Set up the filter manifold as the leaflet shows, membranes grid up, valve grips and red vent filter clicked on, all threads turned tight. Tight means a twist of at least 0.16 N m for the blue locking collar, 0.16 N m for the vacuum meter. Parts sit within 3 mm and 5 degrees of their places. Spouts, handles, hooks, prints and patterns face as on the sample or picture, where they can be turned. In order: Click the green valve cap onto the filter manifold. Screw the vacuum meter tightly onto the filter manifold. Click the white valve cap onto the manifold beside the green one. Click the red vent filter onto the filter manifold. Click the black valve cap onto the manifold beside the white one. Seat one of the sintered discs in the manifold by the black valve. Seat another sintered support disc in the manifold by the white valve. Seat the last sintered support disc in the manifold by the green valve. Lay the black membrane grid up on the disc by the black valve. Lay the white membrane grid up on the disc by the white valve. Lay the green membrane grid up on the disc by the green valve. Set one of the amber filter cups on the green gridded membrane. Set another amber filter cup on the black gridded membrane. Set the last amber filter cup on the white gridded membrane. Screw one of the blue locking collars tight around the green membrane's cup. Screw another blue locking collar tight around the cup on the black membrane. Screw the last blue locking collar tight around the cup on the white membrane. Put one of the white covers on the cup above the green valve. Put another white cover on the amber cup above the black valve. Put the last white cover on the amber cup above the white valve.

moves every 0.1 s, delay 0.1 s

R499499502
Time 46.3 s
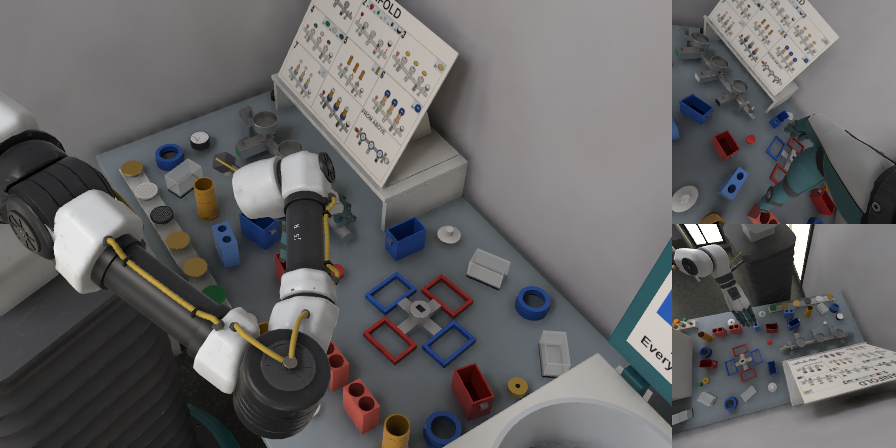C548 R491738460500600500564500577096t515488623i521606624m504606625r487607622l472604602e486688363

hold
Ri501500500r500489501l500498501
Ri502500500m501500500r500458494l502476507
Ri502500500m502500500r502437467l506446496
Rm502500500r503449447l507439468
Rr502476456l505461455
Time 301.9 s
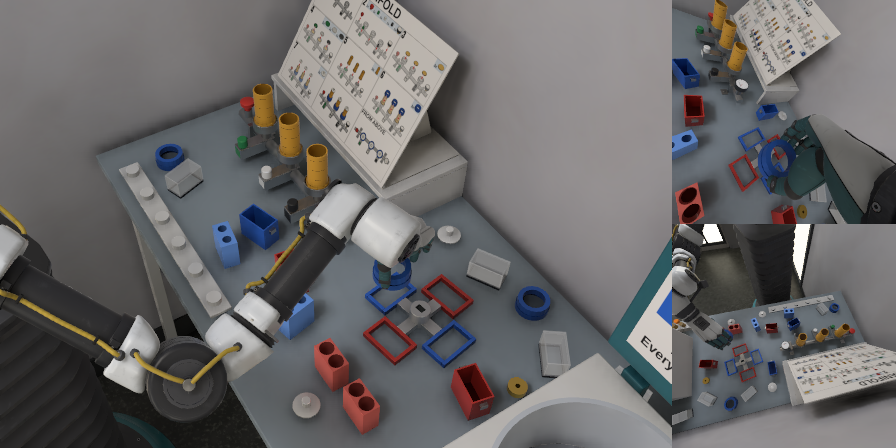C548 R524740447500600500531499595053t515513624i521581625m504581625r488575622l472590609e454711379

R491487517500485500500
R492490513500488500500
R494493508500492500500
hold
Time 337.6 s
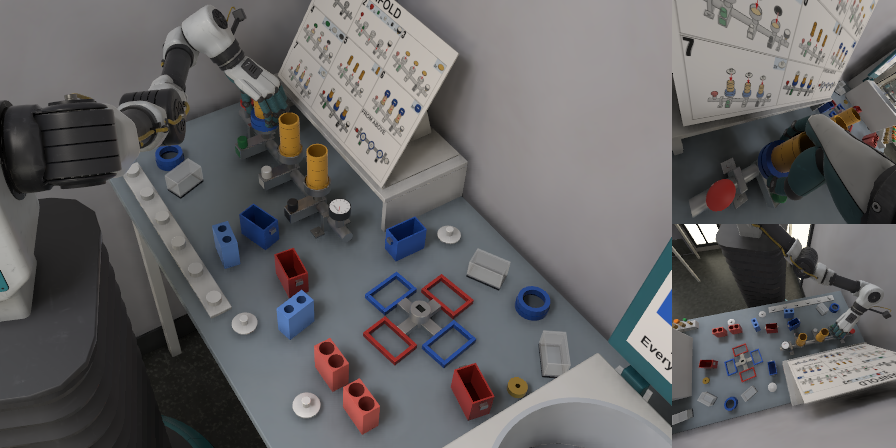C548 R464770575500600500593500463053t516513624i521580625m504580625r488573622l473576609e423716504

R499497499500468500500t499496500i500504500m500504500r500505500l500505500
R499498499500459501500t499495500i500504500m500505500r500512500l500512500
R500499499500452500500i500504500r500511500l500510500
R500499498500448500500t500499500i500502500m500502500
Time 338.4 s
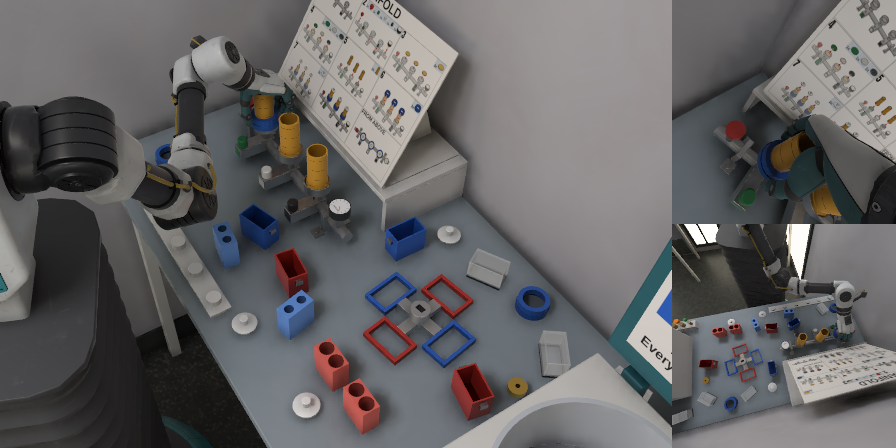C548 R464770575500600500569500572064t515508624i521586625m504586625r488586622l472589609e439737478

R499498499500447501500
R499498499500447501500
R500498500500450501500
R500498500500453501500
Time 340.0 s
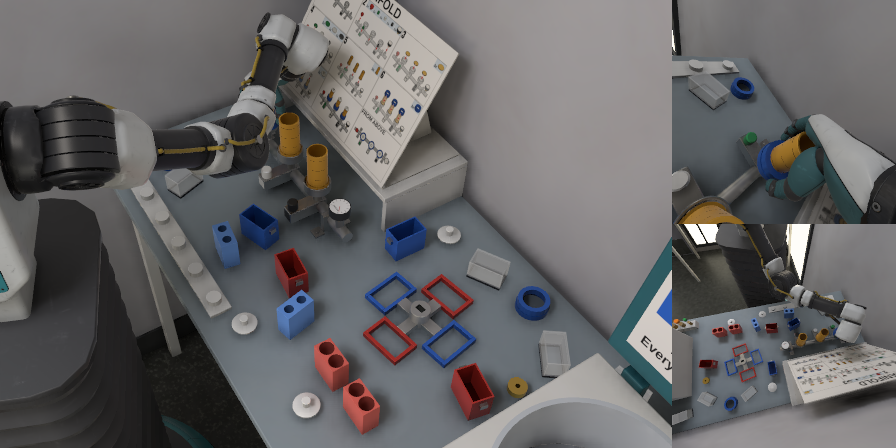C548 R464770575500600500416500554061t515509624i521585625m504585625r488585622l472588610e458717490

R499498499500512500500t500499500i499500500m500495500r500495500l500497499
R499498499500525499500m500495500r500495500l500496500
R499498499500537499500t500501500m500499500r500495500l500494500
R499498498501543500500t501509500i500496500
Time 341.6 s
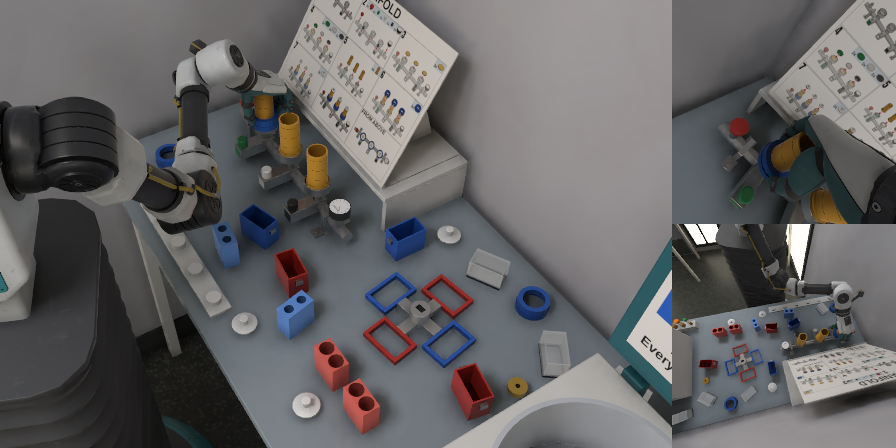C548 R464770575500600501574499568052t515513624i521581625m503580625r488573622l472576609e438737478

R499497499500526500500
R499497499500526500500
R499497499500527500500
R499497499500526500500
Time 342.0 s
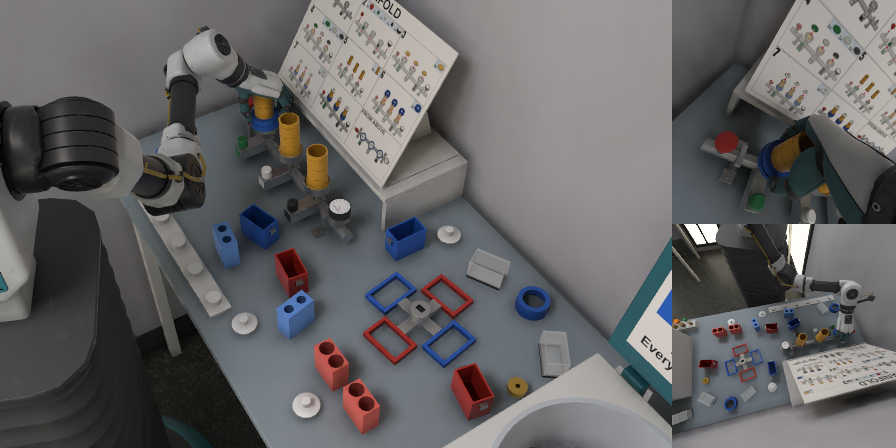C548 R464770575500600501594500535052t514513624i521581625m503580625r488573622l472576609e431734486

R499497498500527500500
R499497498500527500500t505518498m501492499
R499497498499523500500
R499497498499516500500
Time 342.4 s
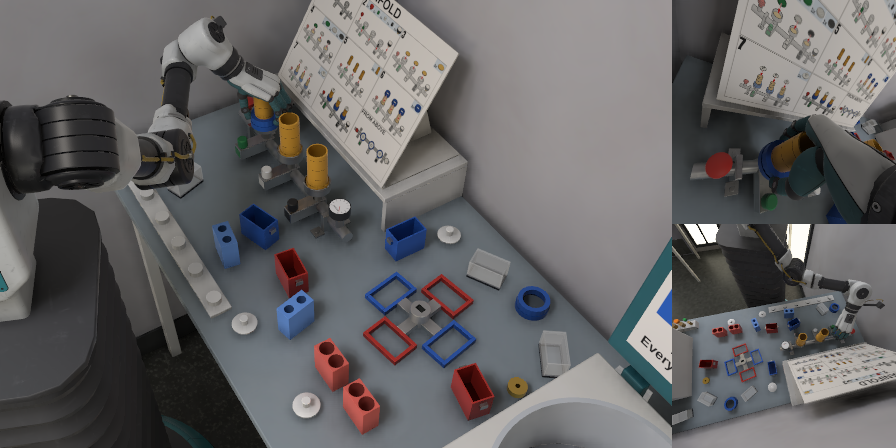C548 R464770575500600501600500497052t512513624i522581626m504580625r488573622l472576609e426727495

R499497498500511500500
R499497499500510500500t508519498
R499498499500498500500
hold
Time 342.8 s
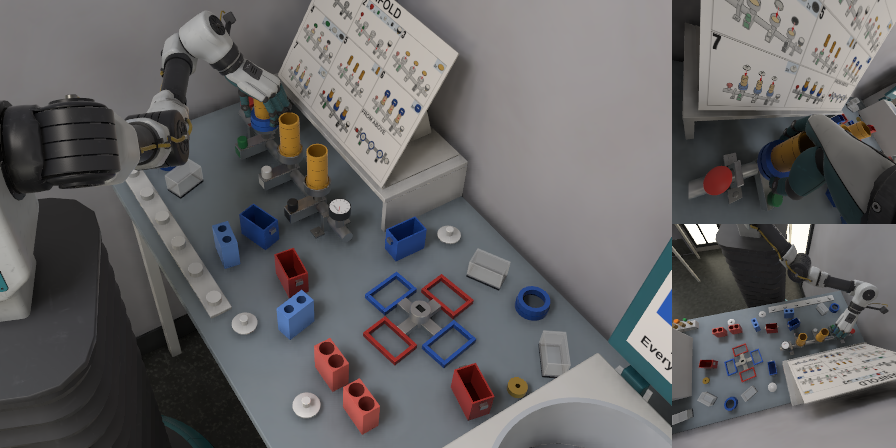C548 R464770575500600500598500479052t512513624i522581626m505580626r488573622l472576609e425722500

Rt508519497i498487498
hold
hold
Rt504512499i499492499m500496499
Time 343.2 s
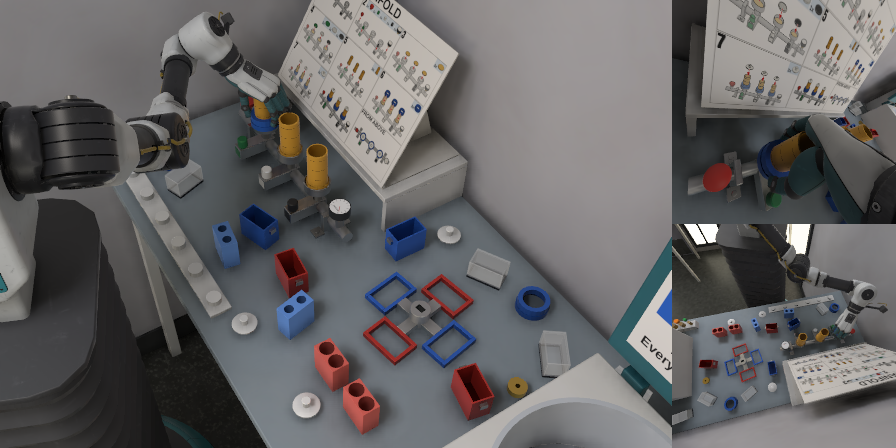C548 R464770575500600500599500484052t514513624i521581625m504580626r488573622l472576609e425723498

Rt501503500i500498500m500499500
Rt500498500i500501500m500502500r500502500l500502500
Rt501496500i500503500m500503500r500504500l500504500
Rt501493500i500506500m500506500r500509500l500509500
Rt501490500i500511500m500510500r500516500l500515499
Rt500493500i500506500m500507500r500513500
Rt500497500l500506499
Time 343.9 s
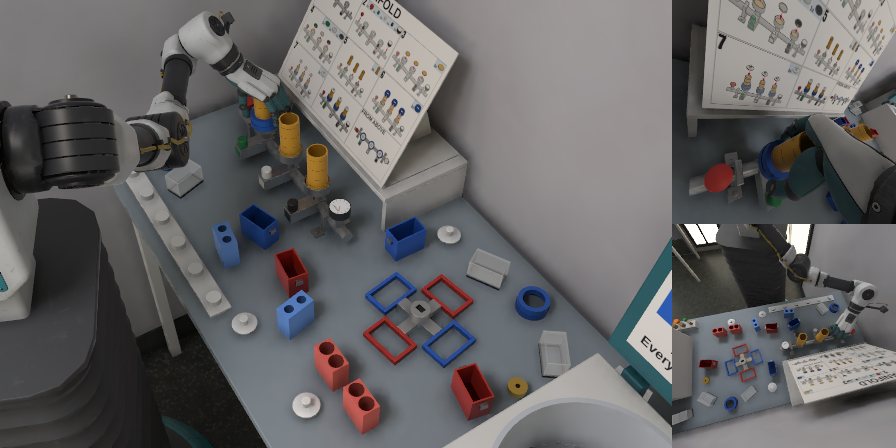C548 R464770575500600500599500484067t515506624i521589626m504587626r488583622l472587609e425723499

R499497498
hold
R500493498t501501500
R500483498
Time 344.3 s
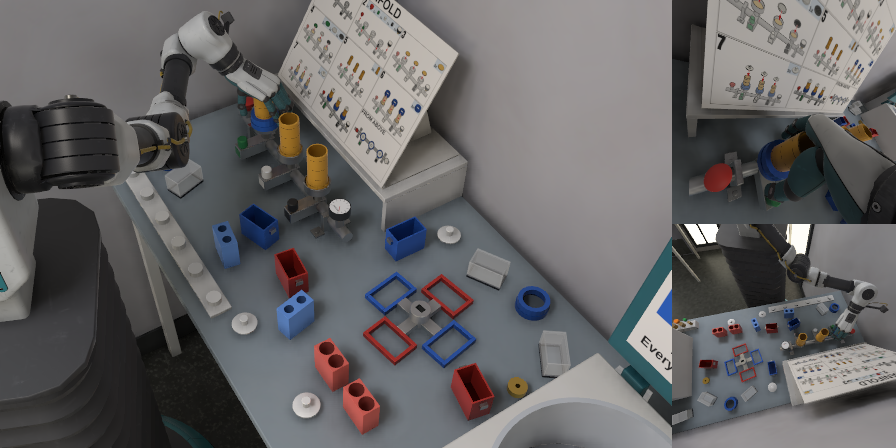C548 R464770575500600500599500484073t514502624i521591625m504590626r488591622l472593608e425723499

R499470499
R496457499
R494450498500498500500
R490456497500493500500
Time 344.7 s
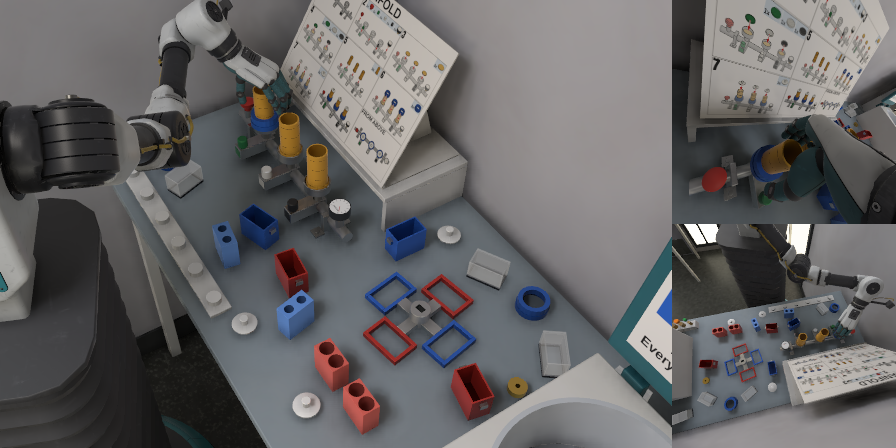C548 R463759575500600500599500484072t515503624i521591625m504590626r488591622l472593608e425722499

R486466496500488500500
R483477496500483500500
R481485496500481500500
R479493495500481500500
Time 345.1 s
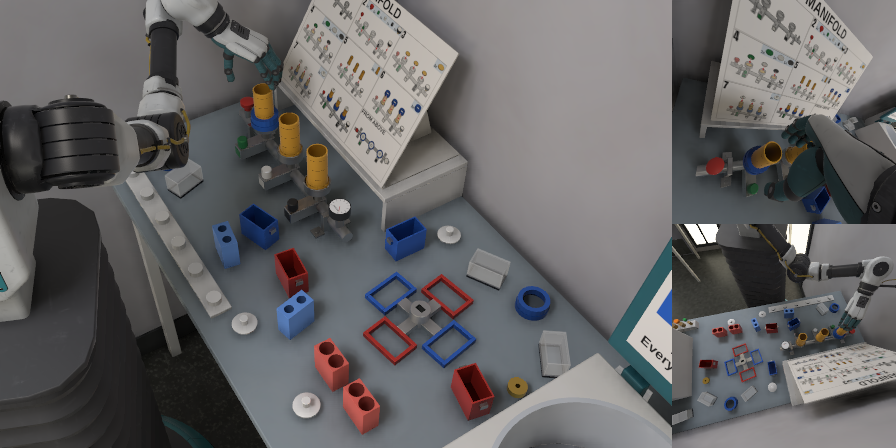C548 R458745574500600500600500500072t515503624i521591625m504590626r488591622l472593608e424724498

R478498495500481500500
R478502495500480500500
R478505496500480500500
R479508496500481500500
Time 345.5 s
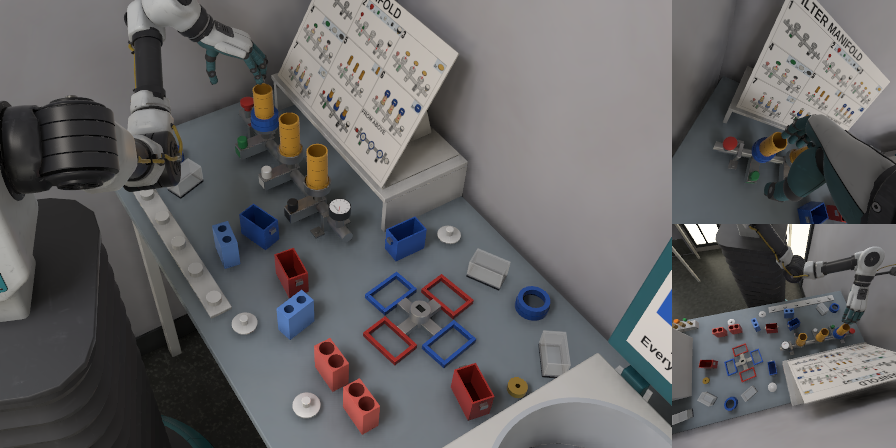C548 R450744572500600500596500528072t515503624i521591625m504590626r488591622l472593608e421730492

R479510496500480500500
R480510495500480500500
R480510495500480500500
R479510496500481500500
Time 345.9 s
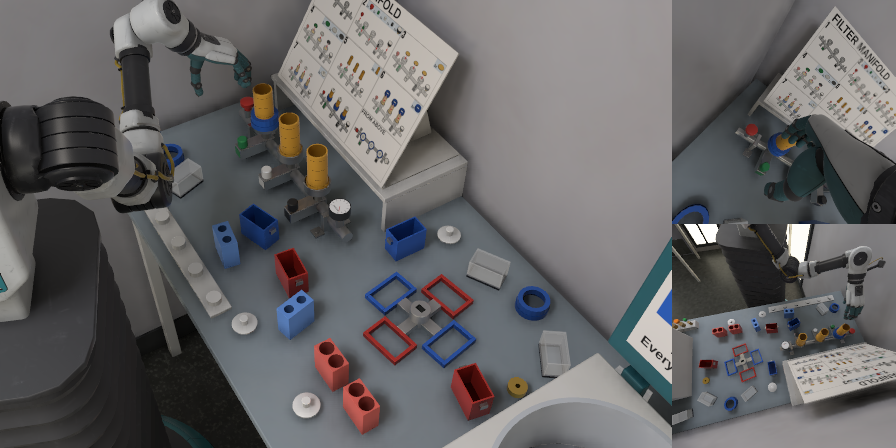C548 R441748571500600500584500554072t515503624i521591625m504590626r488591622l472593608e418735485

R480510496500481500500
R480511496500480501500
R480511495500480501500
R480510495501481500500
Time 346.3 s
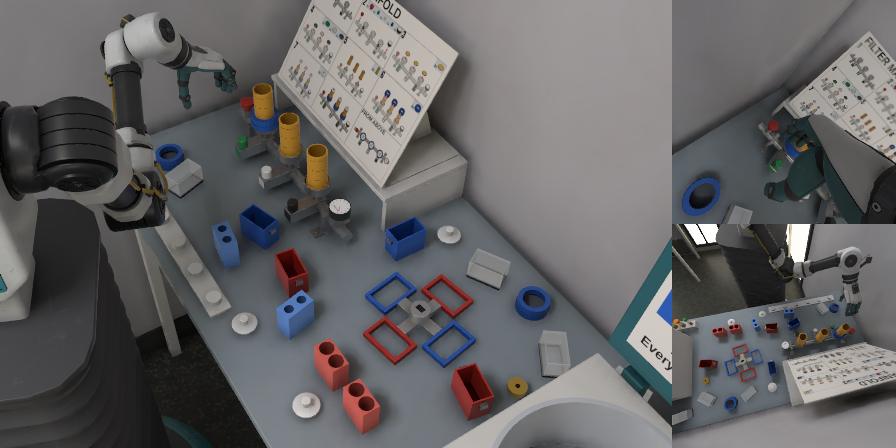C548 R433753570500600500565500576072t515503624i521591625m504590626r488591622l472593608e415740479

R480510495501481500500
R480511496500481500500
R481511496500480500500
R482513496500480500500
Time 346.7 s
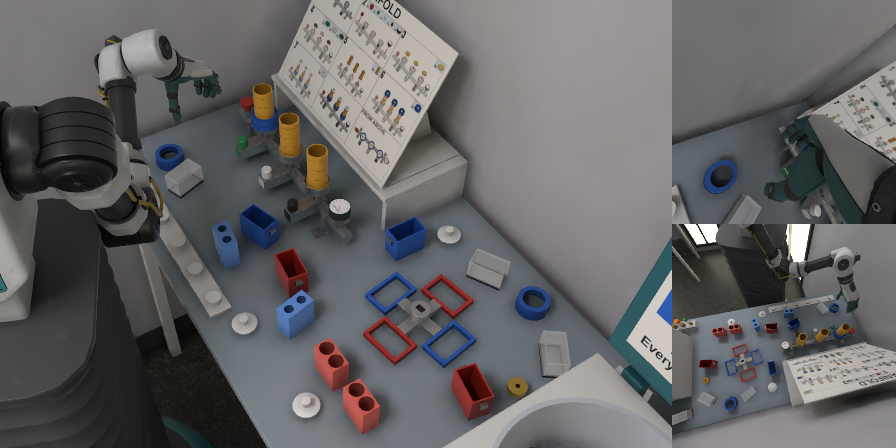C548 R425758568500600500542500591072t515503624i521591625m504590626r488591622l472593608e414743473

R483513497500481501500
R483514496500481501500
R484515496500481500500
R485516497500480500500
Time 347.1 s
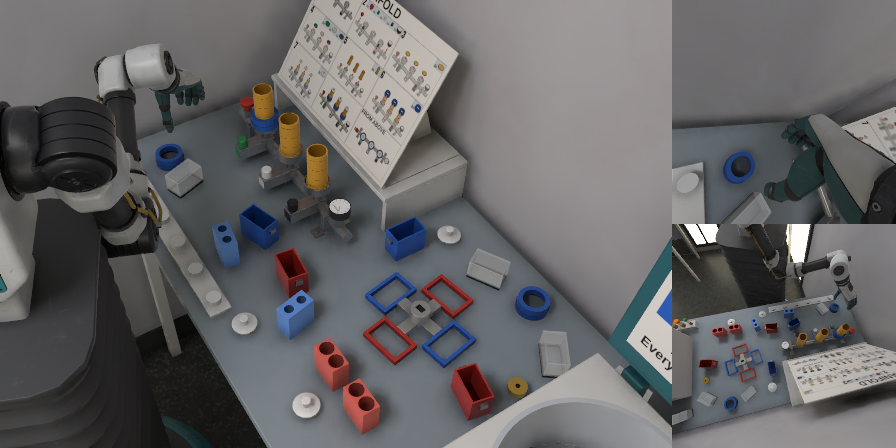C548 R418764567500600500515500599072t515503624i521591625m504590626r488591622l472593608e414745469

R486518497500481500500
R487523497501484500500
R489527497501489500500
R493525498500494501500
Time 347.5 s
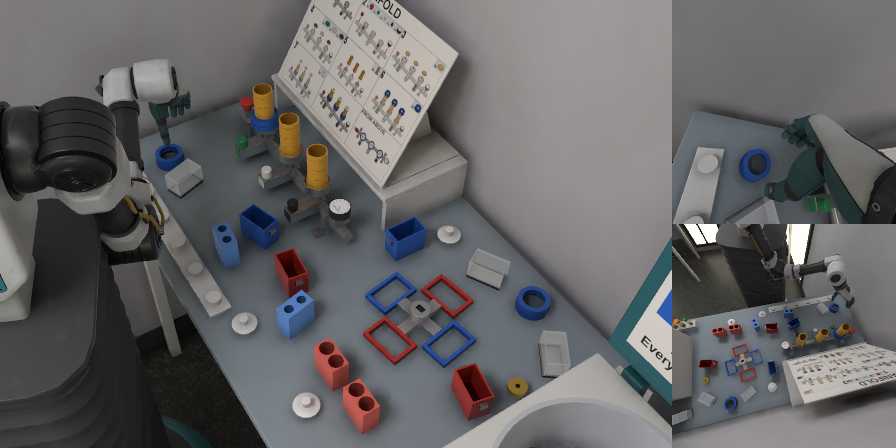C548 R412773566500600500488500599072t515503624i521591625m504590626r488591622l472593608e415746466

R496521499
R498513499
R499506499
R499501499
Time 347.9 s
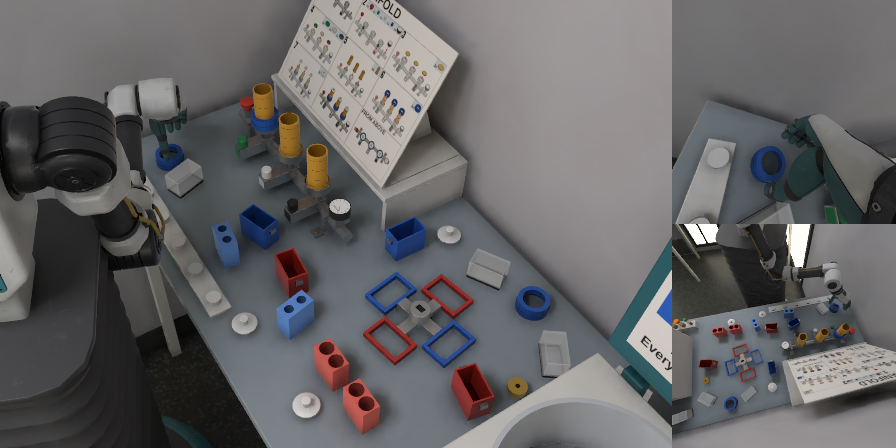C548 R410783566500600500482500598072t515503624i521591625m504590626r488591622l472593608e415747464

R499500499
hold
hold
R500503499
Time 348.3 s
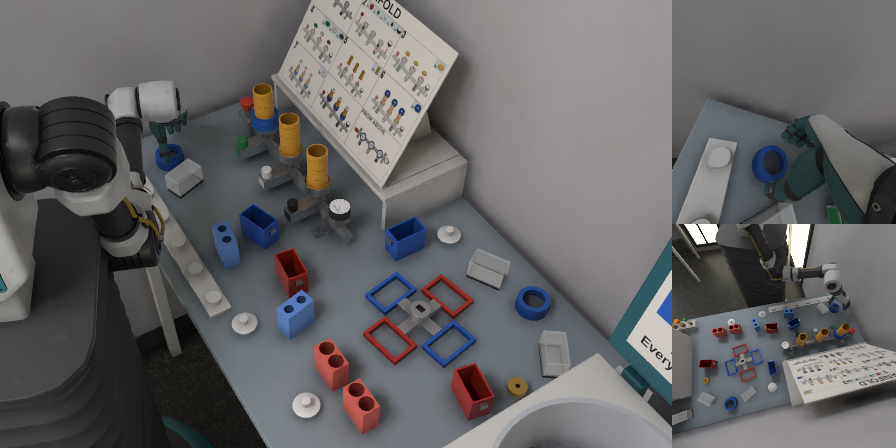C548 R410783566500600500482500598072t515503624i521591625m504590626r488591622l472593608e415747464

R500508498500500499500
R500512498
R499511499
R499510499
